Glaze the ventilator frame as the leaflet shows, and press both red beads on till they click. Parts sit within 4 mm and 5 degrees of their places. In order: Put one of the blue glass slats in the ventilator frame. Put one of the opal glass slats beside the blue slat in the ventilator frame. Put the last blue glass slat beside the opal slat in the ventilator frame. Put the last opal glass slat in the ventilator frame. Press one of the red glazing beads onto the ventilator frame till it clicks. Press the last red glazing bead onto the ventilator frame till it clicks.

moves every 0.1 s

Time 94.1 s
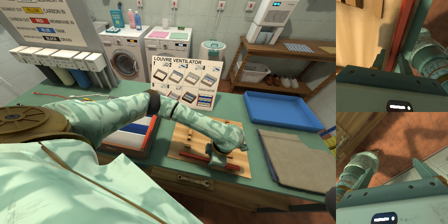C548 R637607192501600500580499440110e595571249 L553641297500600500474500403038e488575326 E537549

L499509500
hold
hold
L500499500500500500462
hold
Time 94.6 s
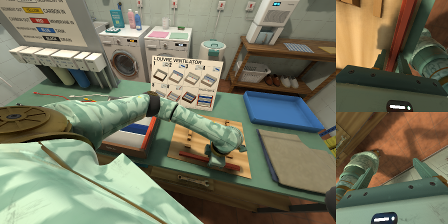C548 R637607192501600500580499440110e595571249 L553642297500600500474500403022e488576326 E537549

hold
hold
L500497500
L500484499
L499467499
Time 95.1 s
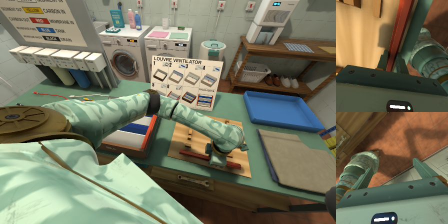C548 R637607192501600500580499440110e595571249 L553638297500600500474500403022e488575326 E537549

L499454500
L496450501499499500500
L483457507500495500500
L468469513500490501500
L456483518500486501500
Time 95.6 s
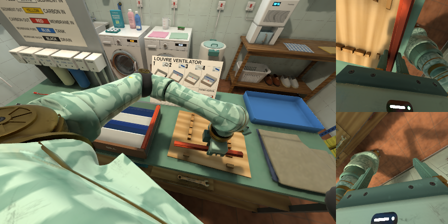C548 R637608192500600500580500440110e595571249 L544617301501600500484500401022e483560335 E537549

L450494520500484500500e450493517
L448500521500483500500e444498513
L447501521499482501500
L447500521499482501500
L448500521500483501500
